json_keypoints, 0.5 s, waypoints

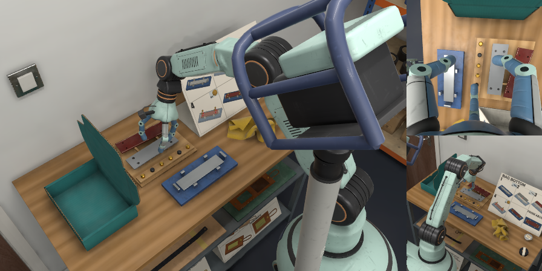R 520 161 158, -9 38 -92, 87 -42 -26, 76, tips 0 -46 147, 40 23 147, -40 23 147. Base. Camera -162 612 1095, 48 -46 -75, -69 -73 0
{"arm": {"points": [531.3, 114.9, 268.0, 478.5, 181.2, 170.4, 561.9, 140.6, 145.1], "thumb": [0.0, -46.4, 146.6], "index": [39.8, 23.0, 146.5], "middle": [-39.7, 23.0, 146.5]}, "base": [0.0, 0.0, 0.000]}

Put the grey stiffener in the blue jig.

{"arm": {"points": [559.0, 86.0, 237.2, 544.1, 187.7, 158.7, 581.7, 112.0, 112.6], "thumb": [0.0, -46.2, 146.5], "index": [39.9, 23.4, 146.6], "middle": [-39.9, 23.5, 146.6]}, "base": [-0.1, 0.0, 0.000]}
